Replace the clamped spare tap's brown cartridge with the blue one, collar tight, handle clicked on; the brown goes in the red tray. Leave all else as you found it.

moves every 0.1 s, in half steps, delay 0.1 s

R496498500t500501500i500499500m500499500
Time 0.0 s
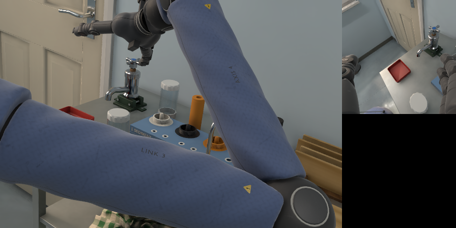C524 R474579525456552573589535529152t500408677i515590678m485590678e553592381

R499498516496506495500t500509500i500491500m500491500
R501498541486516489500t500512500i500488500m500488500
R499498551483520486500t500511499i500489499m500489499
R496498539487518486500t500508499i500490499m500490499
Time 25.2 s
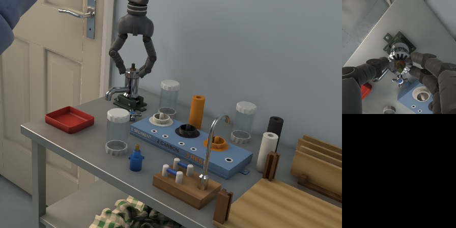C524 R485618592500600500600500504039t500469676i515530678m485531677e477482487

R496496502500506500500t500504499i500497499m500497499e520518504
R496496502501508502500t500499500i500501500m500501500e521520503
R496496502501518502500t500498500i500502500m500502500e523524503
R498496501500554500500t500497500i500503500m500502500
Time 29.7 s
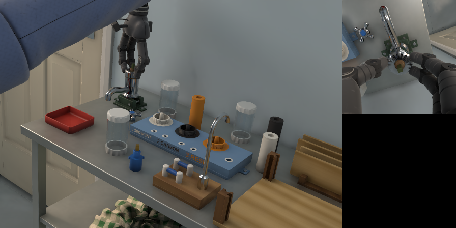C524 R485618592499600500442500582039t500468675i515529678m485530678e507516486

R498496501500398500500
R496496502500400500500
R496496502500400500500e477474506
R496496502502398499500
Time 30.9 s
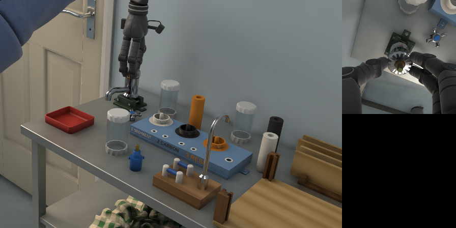C524 R486618593500600499483499401039t500469675i515530678m485530678e490493486

R494496501502390499500
R494496501503390501500
R494496501503394501500
R494496501500400500500
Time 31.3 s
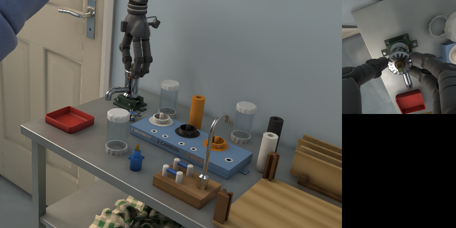C524 R485618593500600500561500421039t500469675i515530678m485530678e482485486

R494496501500404500500e483496506
R494496501501404502500e505508502
R496496500501418502500e509510500
R496496500503456501500
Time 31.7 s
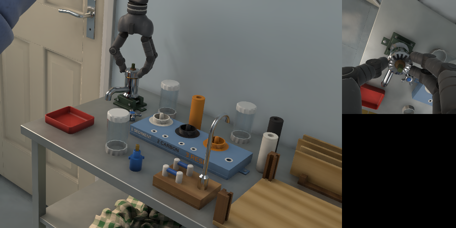C524 R485618592500600499599500484039t500469675i515530678m485531678e477482487

hold
R496496502500498500500
hold
hold
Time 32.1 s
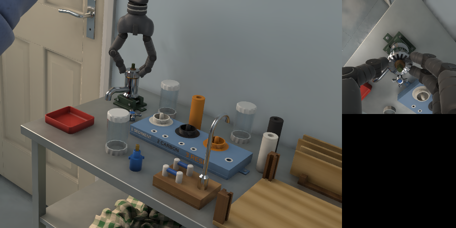C524 R485618592500600500600500504039t500469675i515529678m485531678e477482486

R495496503501504502500t500521493i500483495m500482495e515516504
R496496502501506502500t500504499i500497499m500497499e520520504
R496496502501508502500t500499500i500501500m500501500e520520504
R496496500500518500500t500498500i500502500m500502500e522522505
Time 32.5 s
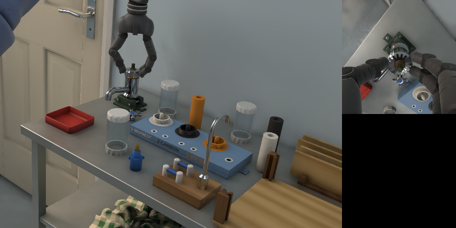C524 R485617592500600500600500503040t500468676i515530678m485531678e478483486

R496498500500554500500t500497500i500503500m500503500
R496498502500592500500t500495500i500505500m500504500
R498498501500610500500i500506500
R498498501500612500500t500497501i500505500
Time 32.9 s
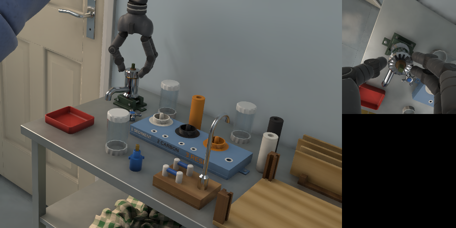C524 R485617593500600500594500465048t500464676i515534678m485536678e485487486

R499498498498610501500i500502500
R499498498498608501500
R499498498500606500500i500499500
R497498499500604500500
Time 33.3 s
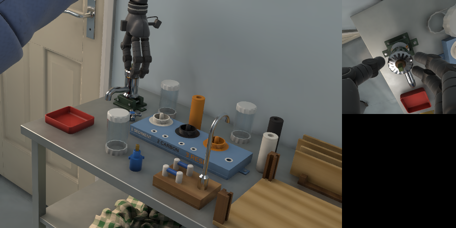C524 R485617593500600500537500407054t500461677i515538678m485537678e494496486

R499498498500598500500e518538510
R497500499499588498500
R497498499499586498500e506522508
R497498499500590500500
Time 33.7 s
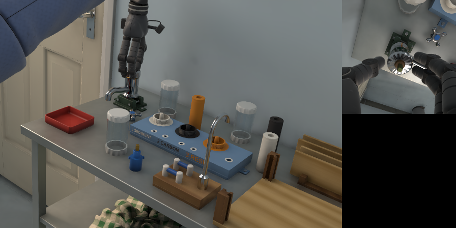C524 R485617593500600500464500407054t500461677i515538678m485537678e499503485

R499496498500596500500
R501498497498600501500e515538509
R499498498498600501500
R496498500500602500500
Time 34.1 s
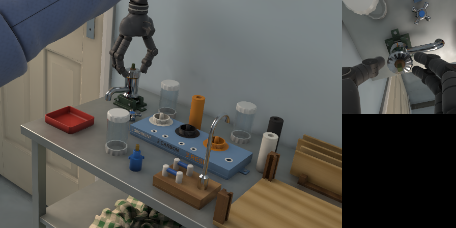C524 R486617593500600500412500453054t500461677i515538678m485537678e503509486

R495500498500602500500
R498498496500600500500e510532507
R498498496500598500500
R495496498500596500500
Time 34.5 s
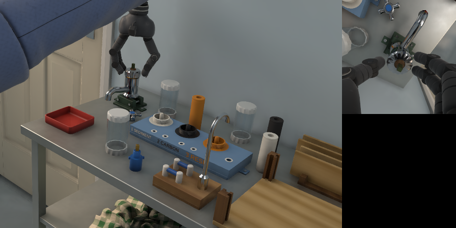C524 R486618592500600500404500528054t500461677i515538678m485537678e507516486

R497498497498596501500
R497498499497596499500e500524509
R496496500499596498500e497512508
R493498499500594500500e498506505
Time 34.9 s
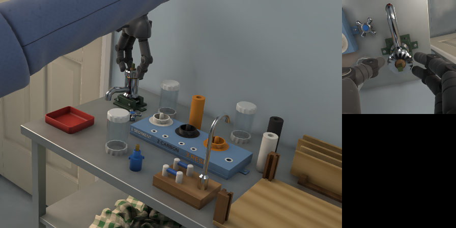C524 R486617592500600500447500585054t500461677i515538678m485537678e508521486

R495498498500572500500
R497498499500534500500
hold
hold
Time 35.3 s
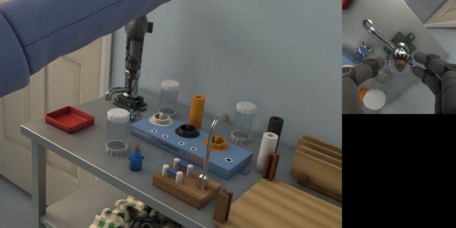C524 R485617592500600500495500600054t500461677i515538678m485537678e509522487

R497496499
Rt500505500i500495500m500495500e495496503
hold
R497496499500498500500t500505500i500495500m500495500e489486505
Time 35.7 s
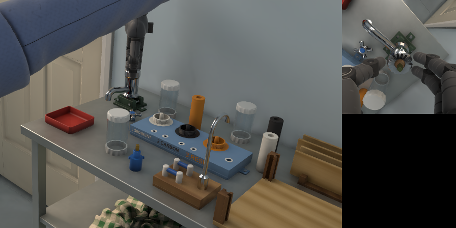C524 R485617592500600500495500600049t500464677i515535678m485535678e509521486

R497498499500496500500t500505500i500495500m500495500e488482503
Rt500500499i500499500m500499500e493492503
R497498499500496500500t500513496i500491498m500490497e500510504
R497498499500494500500t500527490i500481494m500480493e503516505
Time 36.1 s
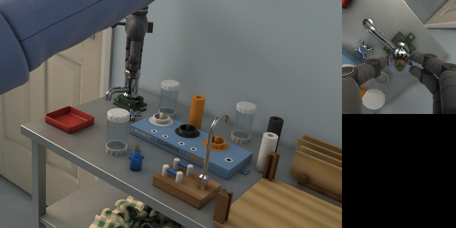C524 R485617592500600500493500600044t500466676i515532678m485532678e507518486

R497496499500490500500t500536484i500473490m500472490
R497496499501468497500t500535485i500474491
R498496501501434497500t500535485i500473491m500472490
R498494501500412500500
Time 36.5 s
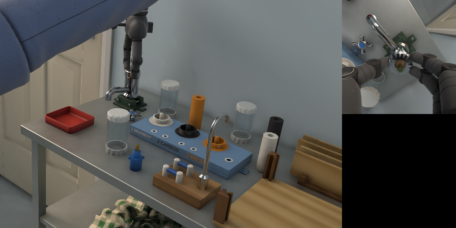C524 R485618592500600500474500597039t500469675i515530677m485531677e508519486

R498494501500402500500e484476503
R498494501500398500500
R496494502500398500500
R496494502500400500500e477472506
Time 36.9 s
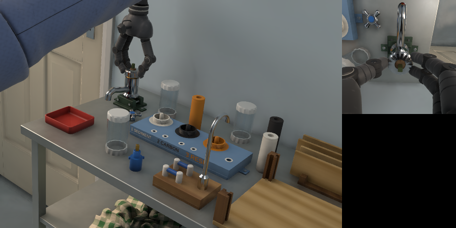C524 R486618592500600500416500554039t500469675i515530677m485531677e505513486

R496494502502400499500
R496494502502398499500
R496494502501398497500e472470506
R495494503501396497500
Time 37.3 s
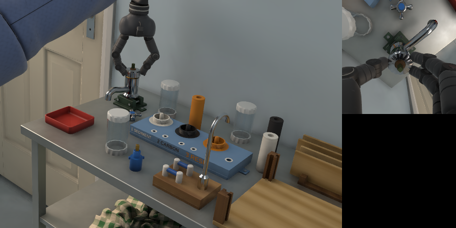C524 R486618592499600500402499480039t500469675i515530677m485531677e502507485

R494494501500396500500
R494494501500396500500e469468505
R494494501502392499500
R494494501502390499500
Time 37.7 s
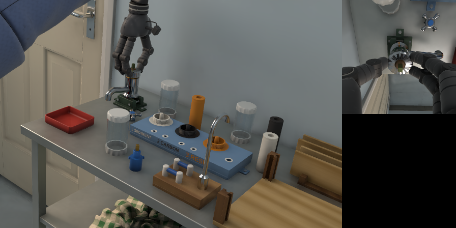C524 R486617593500600499445499416039t500469675i515530677m485531677e495498486

R494494501502390499500e463468506
R494492501502390499500
R494492501500390500500
R494492501501390502500
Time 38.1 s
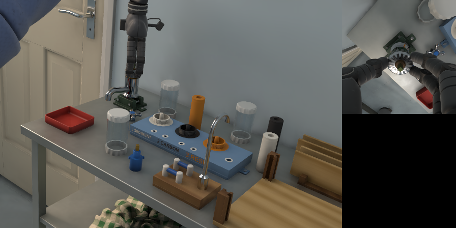C524 R485617593500600500525499403039t500469675i515530677m485531677e487490486

R494490501503392501500e458468504
R496490500503398501500e460474505
R496490500502402499500e478490506
R497496499500404500500e498504505
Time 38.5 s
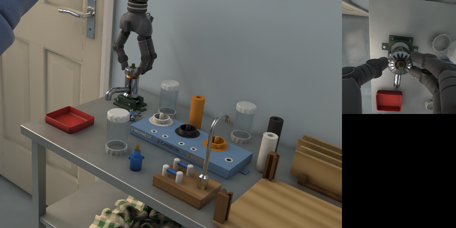C524 R485616593500600500587500450039t500470675i515531677m485531678e477482487

R499498498500408500500e504508505
R499498498500436500500
hold
R497496499500496500500
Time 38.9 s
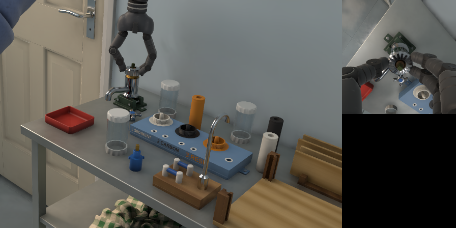C524 R485616593500600500600500504039t500470675i515530677m485531678e476481486

hold
R497496499
R497482499e513508499
R497462499e519506493
R497446499500502500500e520504491
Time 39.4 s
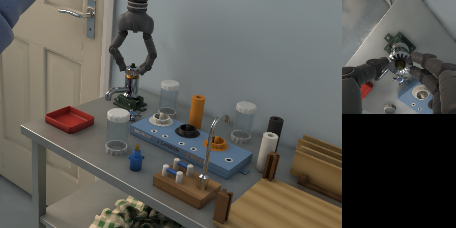C524 R485615593500600500600500504039t500470675i515530677m485531678e477481486

R492438497500506500500e522506490
R474454486500524500500e539518489
R450480472500548500500e545524488
R438508465498568501500e541530494
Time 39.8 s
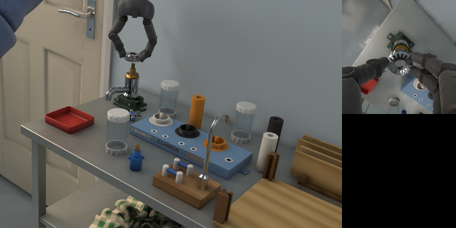C524 R483604591500600501600500496039t500470675i515530677m485531678e484481481

R435522464498582501500
R441530468498586501500
R447536471498588501500
R453540473498588501500
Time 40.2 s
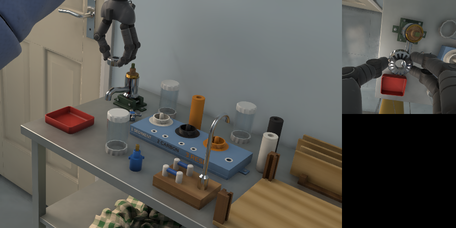C524 R470608584500600501581500442039t500470675i515530677m485531678e493487479

R458546475498588501500
R460552476498588501500e529558515
R467568482498588501500
R472588487500590500500t500533486
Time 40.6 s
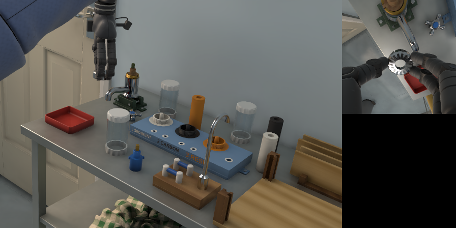C524 R461619579500600500528500404039t500470675i515530677m485531678e501499481

R482594490500572500500
R491582495500536500500
R497558497
R497534499e501522511
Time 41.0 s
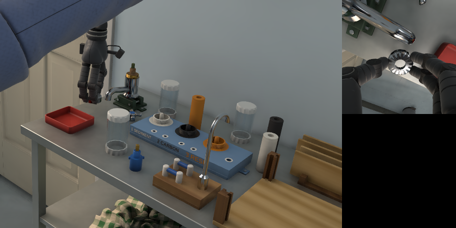C524 R457638577500600500478500402039t500470675i515530677m485531678e506515486

R497514499500500500500
R497504499
hold
hold
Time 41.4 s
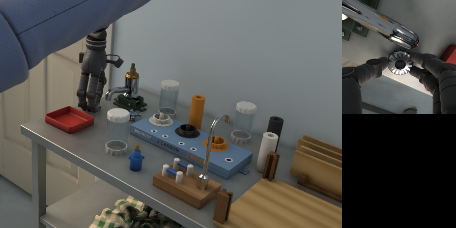C524 R457643577500600500478500402039t500470675i515530677m485531678e506518487

hold
Rt500517495i500486496m500485496
Rt500501500i500499500m500499500
Rt500499500i500501500m500501500
R498492501t500498500i500503500m500502500
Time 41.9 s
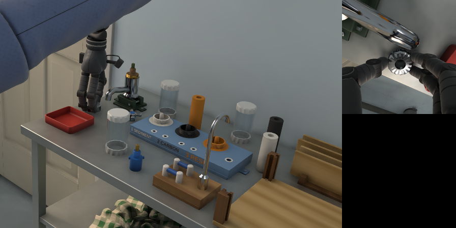C524 R457643577500600500478500402041t500468676i515531678m485532678e506518487

R498472501m500502500
R500444500
R506414504t500499500
R518394510t500498500i500501500m500501500
